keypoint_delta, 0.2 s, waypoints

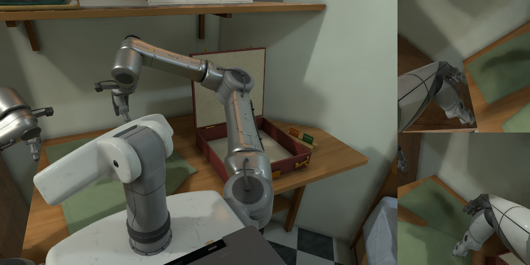R -260 417 781, 1 100 0, -47 1 88, 93, tips 10 -2 134, 25 106 136, 6 108 135, -11 108 131. L -537 488 693, 0 100 -1, 54 -1 -84, 93, tips 10 2 134, 25 -106 136, 6 -108 135, -11 -108 131. Base. Camera 659, 1 52 86, 100 -1 0

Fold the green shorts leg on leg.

R515514536496500506498499495t500507501i500497501m500496500r500495500 L494507528492502515506500489t500492501i500505501m500504500r500504500
